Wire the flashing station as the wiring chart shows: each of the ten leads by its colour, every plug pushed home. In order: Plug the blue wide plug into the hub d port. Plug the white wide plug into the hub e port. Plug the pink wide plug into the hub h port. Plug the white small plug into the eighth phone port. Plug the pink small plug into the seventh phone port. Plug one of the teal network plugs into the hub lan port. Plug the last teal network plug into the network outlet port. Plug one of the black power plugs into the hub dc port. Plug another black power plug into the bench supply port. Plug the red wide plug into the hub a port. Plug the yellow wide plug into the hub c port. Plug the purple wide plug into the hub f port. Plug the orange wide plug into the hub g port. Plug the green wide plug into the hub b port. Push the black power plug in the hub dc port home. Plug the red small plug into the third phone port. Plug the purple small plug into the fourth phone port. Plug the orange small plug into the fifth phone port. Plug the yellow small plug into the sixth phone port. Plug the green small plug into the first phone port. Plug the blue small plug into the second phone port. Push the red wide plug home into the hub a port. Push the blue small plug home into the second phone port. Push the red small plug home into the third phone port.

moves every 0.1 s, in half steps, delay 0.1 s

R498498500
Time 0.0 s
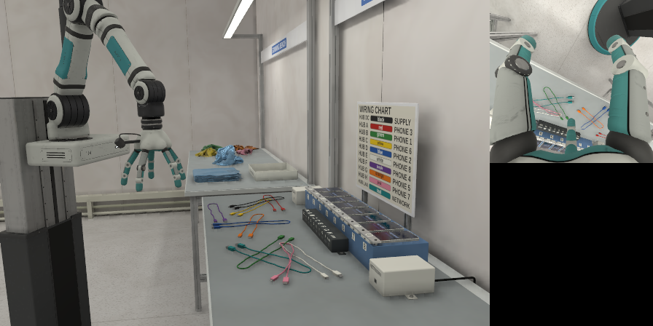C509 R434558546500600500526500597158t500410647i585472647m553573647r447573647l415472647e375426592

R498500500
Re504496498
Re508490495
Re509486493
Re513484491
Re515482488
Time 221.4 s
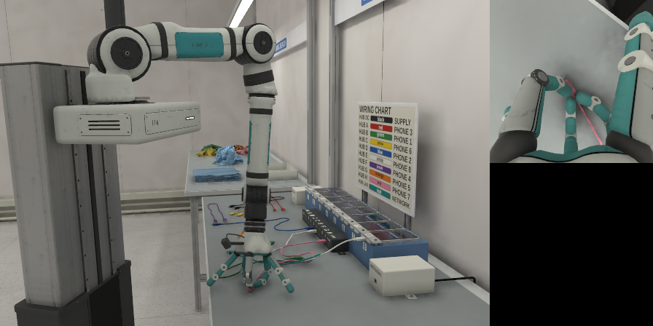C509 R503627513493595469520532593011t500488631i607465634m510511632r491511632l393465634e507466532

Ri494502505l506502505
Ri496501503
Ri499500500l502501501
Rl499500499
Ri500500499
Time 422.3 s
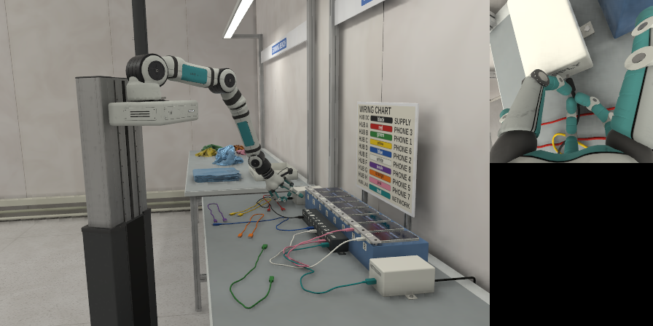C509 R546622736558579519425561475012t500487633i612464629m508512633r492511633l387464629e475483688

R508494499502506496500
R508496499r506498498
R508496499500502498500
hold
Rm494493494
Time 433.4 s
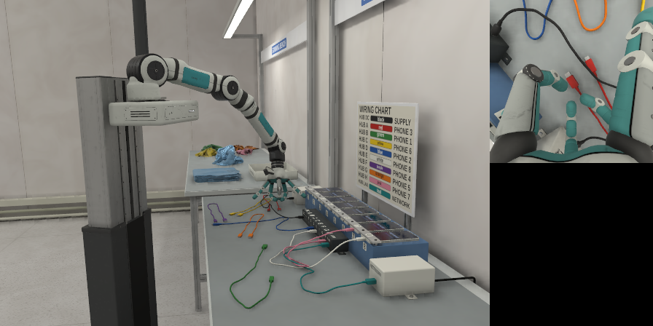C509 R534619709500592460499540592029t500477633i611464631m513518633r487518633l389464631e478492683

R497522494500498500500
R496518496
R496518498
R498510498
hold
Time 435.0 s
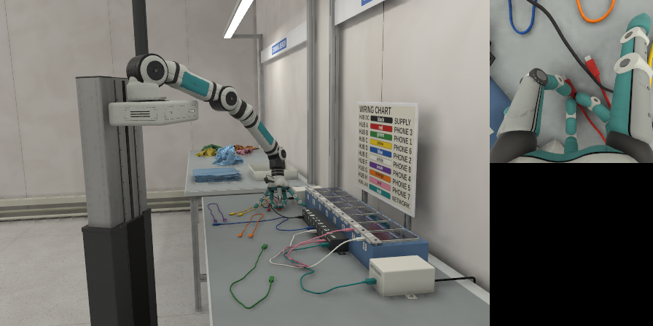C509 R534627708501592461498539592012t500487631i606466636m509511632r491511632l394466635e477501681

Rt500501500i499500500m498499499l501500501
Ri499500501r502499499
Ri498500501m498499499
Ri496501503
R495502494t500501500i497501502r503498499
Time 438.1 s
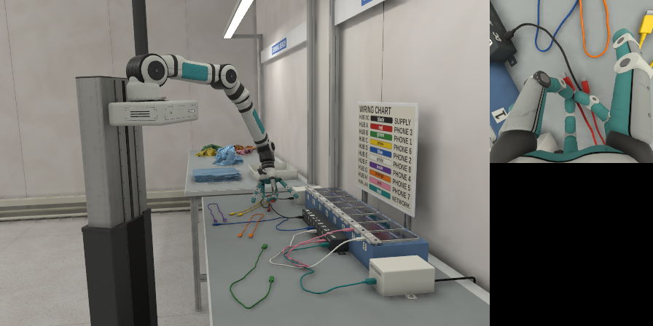C509 R527616703509589455482546587006t500491630i593469643m509508632r491508632l398467638e477479687

Rt500501500
hold
hold
Rr504499498 B501497500
Ri501500499 B505487500
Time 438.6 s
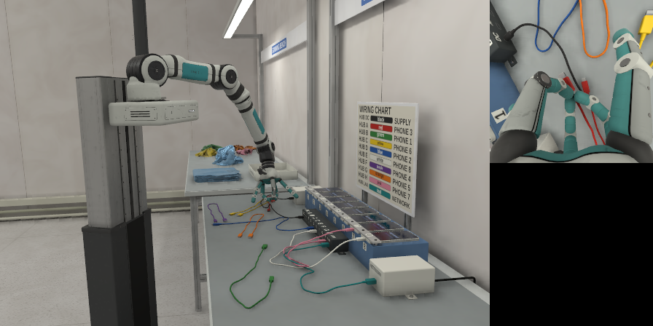C509 R527616703509589455482546587005t500492630i593469643m509508632r491508632l398467638e477479686

Rt500500501i503499499l499500499 B511474500
Rt500499501i504499498m497499499r503499499l498499499 B516462500
R501496492i505499497l498499498 B519453500
Ri505499497l496499497 B521448500
Ri506498496m497500499r503500499 B522446500
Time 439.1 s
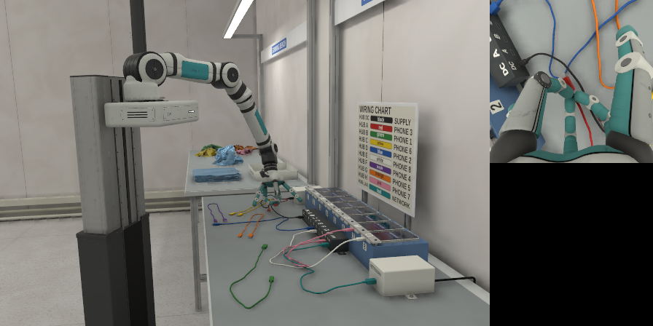C509 R530616679509589455482546587005t500491631i598468640m509508633r491508633l396466637e480478663

Rt500499501i506498496 B521449500
Ri505498496l497499497 B518456500
Ri505498496l497499497 B514465500
Ri505498497l496499497 B510477500
Ri504499497l495498496 B504490500
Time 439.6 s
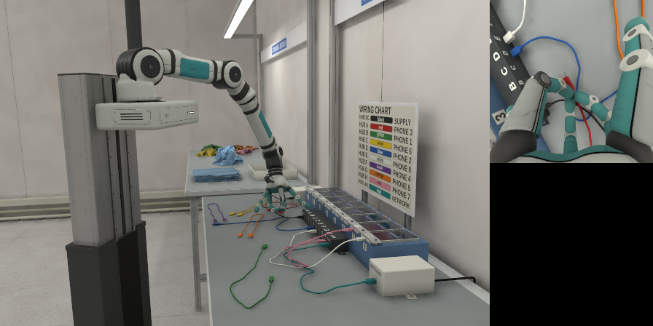C509 R533616656509589455482546587005t500491631i605466635m509508633r491508633l395466636e482480642

Ri503499498
Rm498501499
Ri502500499l498499498
Ri502499498
hold
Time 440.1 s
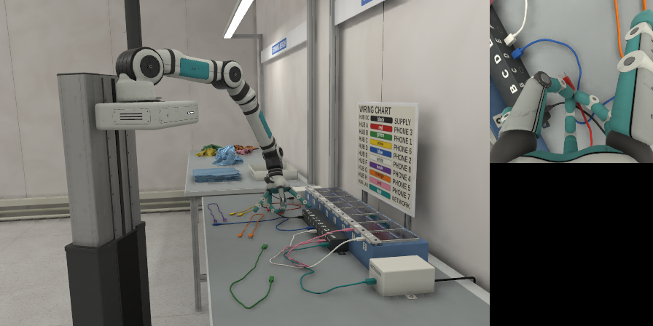C509 R533616656509589455482546587006t500491631i610465632m509508633r492508633l390464631e482479639

hold
hold
hold
R496498496500490500500
R493498495498476498500
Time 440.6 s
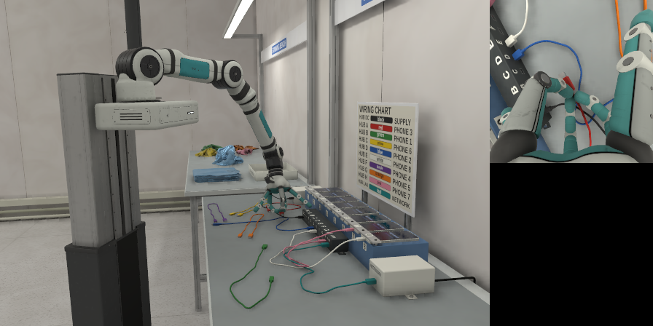C509 R533616655510589455481546587006t500491631i610464632m509509633r492508633l389464631e483479639

R493496493498466498500
R491498491496458498500
R491498493496454496500
R489498491496452496500
R491498491496452496500
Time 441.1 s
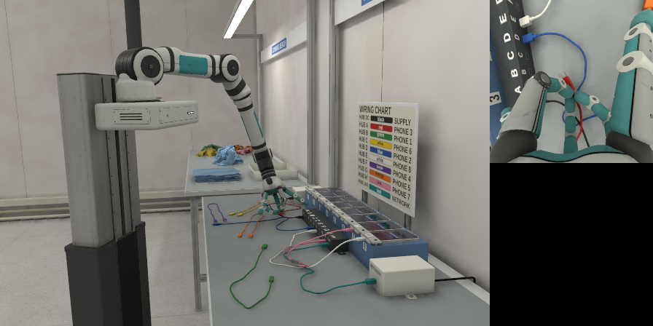C509 R532616654527587459452549573006t500491631i610464632m509509633r492508633l389464631e480473641

R491500489498452496500
R491498491498452496500
R493500491498452496500
R501502492498452496500t500499501
R507506493498452496500r502500500
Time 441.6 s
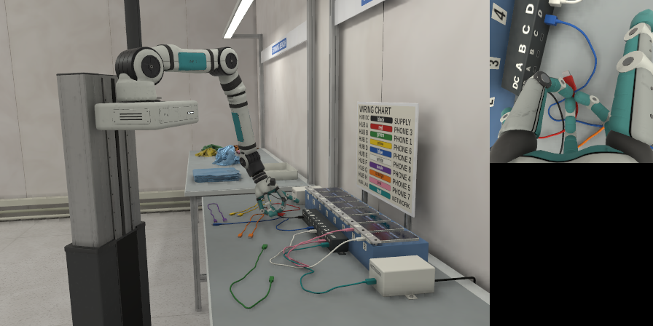C509 R531616652546585474426553542006t500491632i610464632m509509633r492508633l389464631e479467642

R512510495499452494500
R518512496499452494500
R520512498500452496500
R520512498500454496500
R524514500502466496500
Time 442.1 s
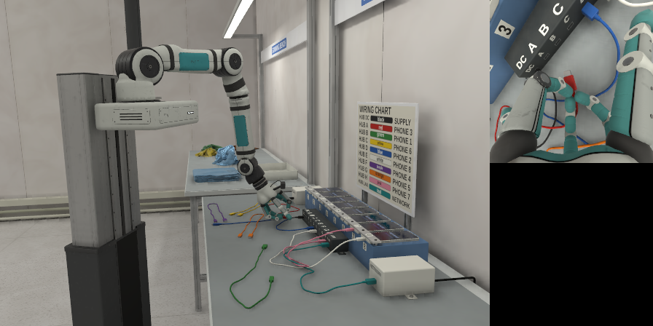C509 R536620652556583497417556504007t500490632i610464632m509510633r492508633l389464631e483468638

R530514501502476496500
R536514502
R534512503500496500500
R520506502
hold
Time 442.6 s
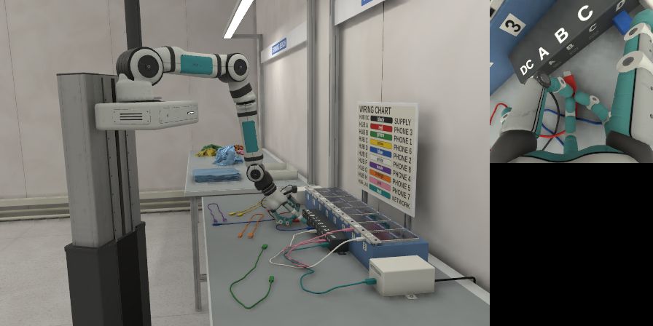C509 R545624653557582505418557491007t500490632i610464632m509510633r492508633l389464631e488474633

hold
hold
R500498500500494498500
R502496500498488496500
R504494498495482494500
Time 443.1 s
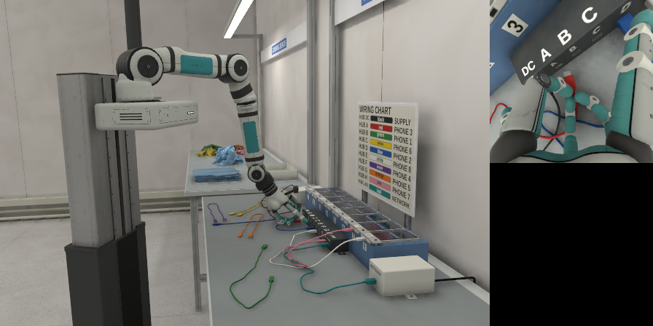C509 R545624653557582507419558489007t500490632i610464632m509510633r492508633l389464631e489474632

R506494497495480492500
R504494498495482492500
R500496498497486494500
R500496500500492496500
hold
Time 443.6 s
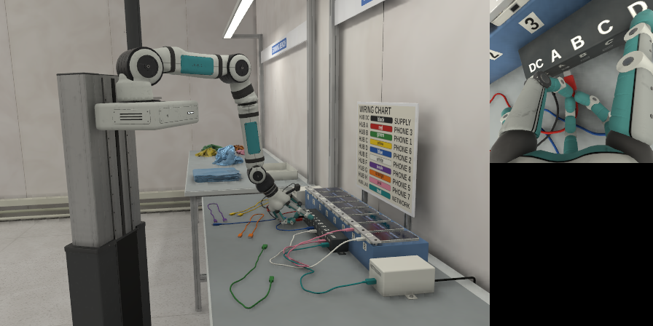C509 R547623653561579513426562474007t500490632i610464632m509510633r492508633l389464631e490475630

hold
hold
R500500498498496504500
R504500498497492506500
R506498497499492506500
R504498498
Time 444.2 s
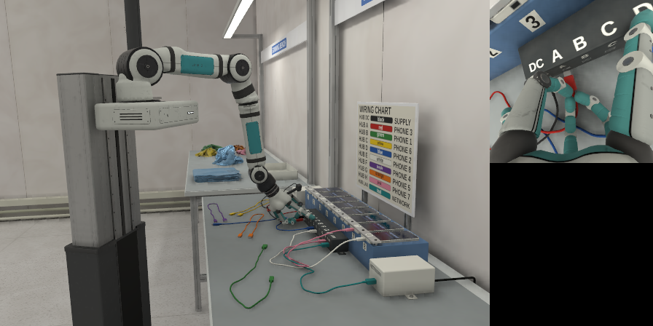C509 R548624653558580514425560471007t500490632i610464632m509510633r492508633l389464631e491474629

R504498500
R504498500
R504498500
R504498500t500499500i503500497m498499499r502501499l498500498
hold
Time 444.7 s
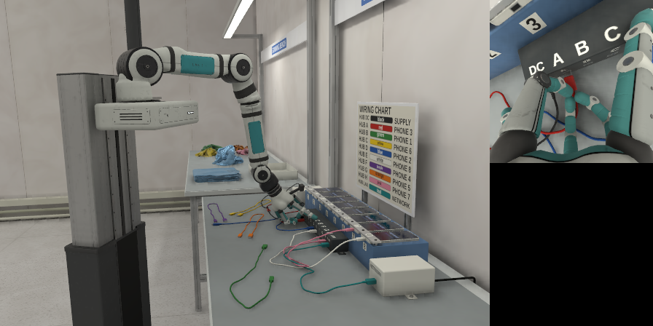C509 R549624653557581515425558470007t500490632i610464632m508510633r492508633l389464631e492474628

Ri504500497m497498499r503501499
Ri504499496
R502496500500498500500r504500498
Ri504499496m497497498
Ri502499497m497496498r505500498
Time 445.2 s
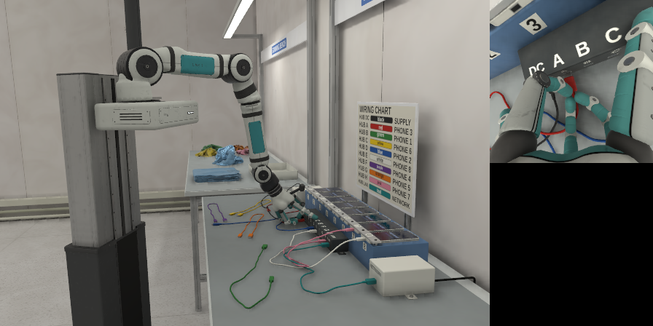C509 R549624653556581515425558469009t500489632i611464631m508511634r491510634l387464629e492475628

Ri502499498m496496497
R502496500502504498500i503499497r506499497
R504496500504506498500m496495497
R506496499504506496500i502499498r507499497
R506496499502506496500m496495496
R508496501502506496500i501500499
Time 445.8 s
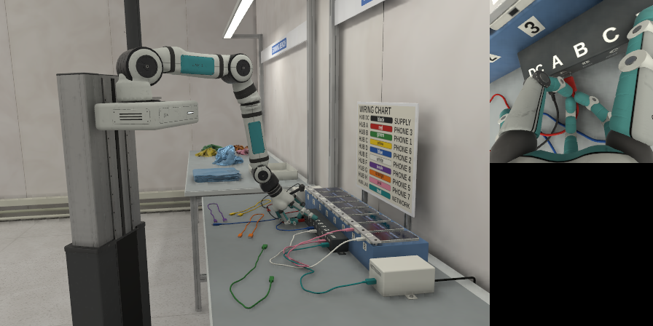C509 R550624653558581514424559472009t500489632i612463630m508511634r491510634l387464629e492475628

R508496501504506496500m495494495r508498496
hold
hold
R510494501502502496500m494493494r508497495
R510494499504504496500
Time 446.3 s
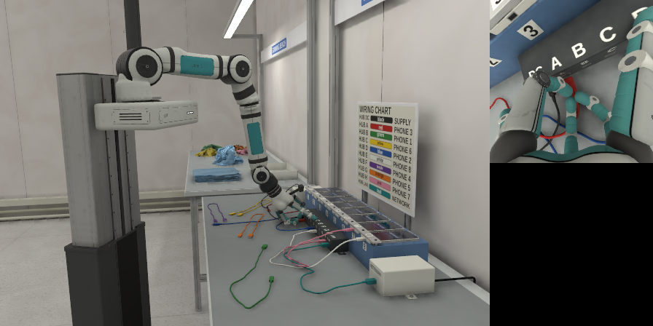C509 R550624653560579513424561476009t500489632i612464630m508511634r492510634l387464629e491476629

R510492499503504494500i502499498m493493493r508496495
R512492501503504494500
R514494501503504494500m492493493r509496495
R514492501503504494500i500500499
Rm491493493r509496495
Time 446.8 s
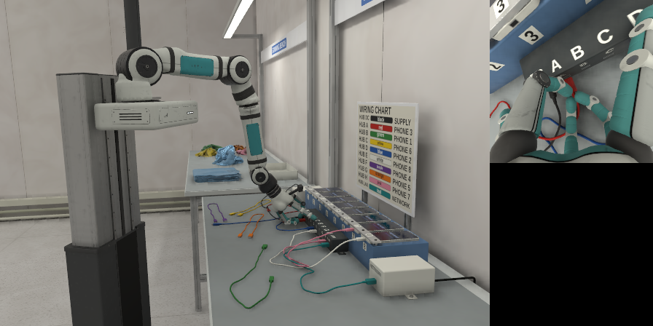C509 R551623653563577513426564480008t500489632i613463629m509510634r492510633l387464629e491476629

R508494501502502496500
Rm491493492r509495494
Ri500500501m490493492r509495495
Rt500498500m491494492r508497495
R508494501504504496500t500497500i500500501m492496492r507498495
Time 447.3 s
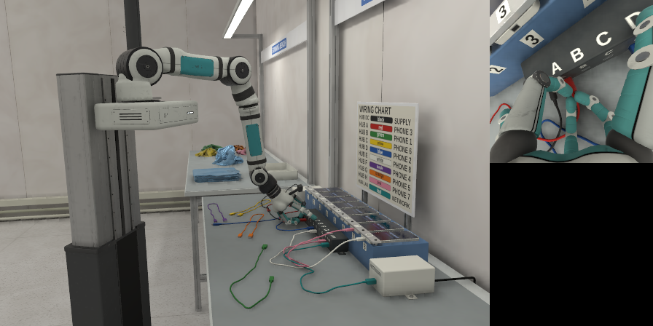C509 R551623653564576512426565482008t500489632i613463629m509509633r492510633l387464629e491477629

R510494501505506493500r507499495
R512494501505508491500m492497492
R512492501505510491500r507499496
R514492501503506492500i501500499
R518492502
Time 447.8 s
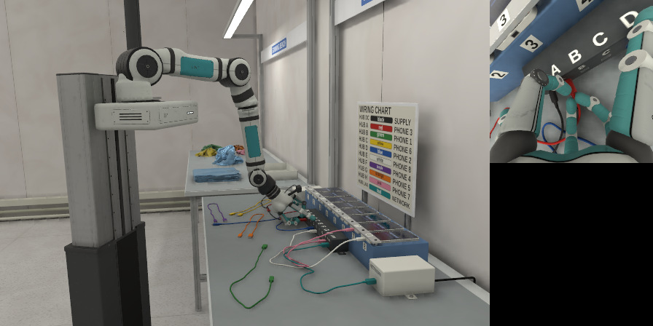C509 R552623653568573511428569489012t500486632i612464630m508512632r492512632l387464629e490479631

R522490502501500494500
R524490504i502499498
R524492504m493493494r508496497
R524492504r508495497
R525494506i501500499
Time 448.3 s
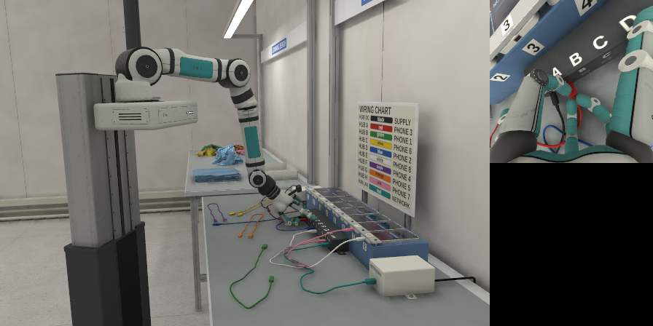C509 R553623653569572511429570488015t500486632i612463630m508514632r491514632l387464629e490479630

R525496506m493491494r508494497
Rm493491495
Rm493491495r508493497
R526494503m493490495
hold
R524494504t500497500m495492496r506495498
R512496501t500493500m497496496r503499498
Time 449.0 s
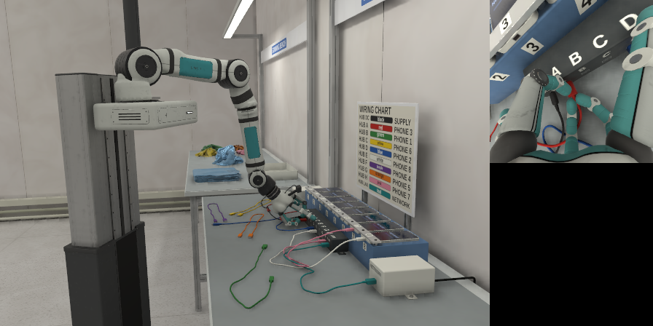C509 R553623653569572510429570488014t500486632i613463629m508513632r492513632l387464629e490479630

R498498498t500490500m500500497r500503499
R498496498t500492500m502503497r498506499
R500492498t500495500m503504498r498507500
R500488498m503505500r497507501
R498488498t500498501m504505502r497506501
